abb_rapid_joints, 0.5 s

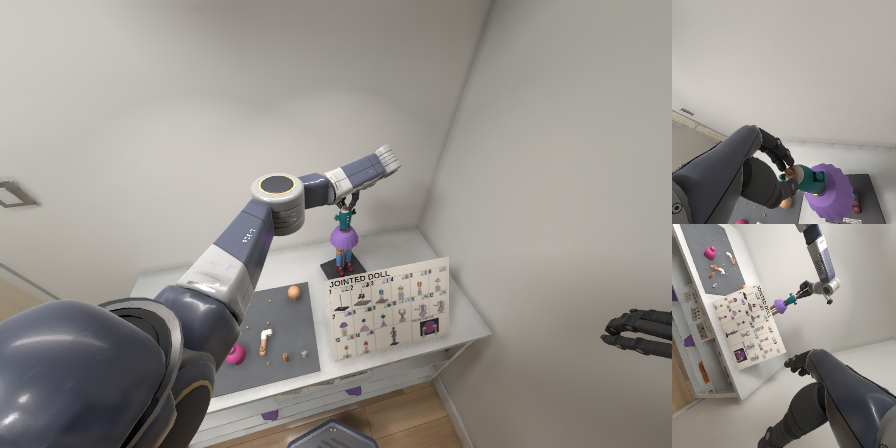R joints 91 65 -45 114 98 -101 -49, 358 -364 495, 30 -17 -94, 51 86 0, 96, tips 15 -12 123, 21 106 124, 4 106 125, -13 107 122, -28 104 102. L joints 3 88 -94 27 54 -94 98, 690 221 376, 0 5 -100, -26 -96 -5, 16, tips 16 -28 125, 24 -58 125, 7 -59 126, -10 -43 56, -22 -42 51. Torso joints 723. Base. Camera 111 28 850, 69 27 -68, 36 -93 0
T_ROB_R: MoveAbsJ [91.4,65.1,-44.6,114.0,97.8,-100.8,-49.3], vmax, fine, tool0;
T_ROB_R: g_MoveTo 96.0;
T_ROB_R: Set_thumb [14.9,-12.1,123.1];
T_ROB_R: Set_index [21.1,105.7,124.2];
T_ROB_R: Set_middle [4.0,106.3,125.3];
T_ROB_R: Set_ring [-12.5,106.7,121.6];
T_ROB_R: Set_little [-28.1,104.4,102.2];
T_ROB_L: MoveAbsJ [3.2,88.5,-93.7,27.3,53.5,-94.0,98.4], vmax, fine, tool0;
T_ROB_L: g_MoveTo 15.8;
T_ROB_L: Set_thumb [16.3,-28.0,124.7];
T_ROB_L: Set_index [24.3,-58.3,125.4];
T_ROB_L: Set_middle [6.8,-59.3,126.4];
T_ROB_L: Set_ring [-10.4,-43.1,55.7];
T_ROB_L: Set_little [-21.9,-41.6,50.7];
Set_torso [722.9];
Set_base [0.0,0.0,0.0];

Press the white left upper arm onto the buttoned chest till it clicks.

T_ROB_R: MoveAbsJ [91.3,65.2,-44.7,113.9,97.7,-100.8,-49.3], vmax, fine, tool0;
T_ROB_R: Set_thumb [14.9,-12.0,123.1];
T_ROB_L: MoveAbsJ [3.3,88.4,-93.7,27.4,53.6,-94.0,98.4], vmax, fine, tool0;
T_ROB_L: g_MoveTo 30.0;
T_ROB_L: Set_thumb [15.1,-24.4,124.6];
T_ROB_L: Set_index [24.3,-68.8,125.3];
T_ROB_L: Set_middle [6.9,-69.7,125.3];
T_ROB_L: Set_ring [-10.3,-40.6,63.1];
T_ROB_L: Set_little [-21.6,-40.0,56.9];
Set_base [-0.1,-0.1,0.0];
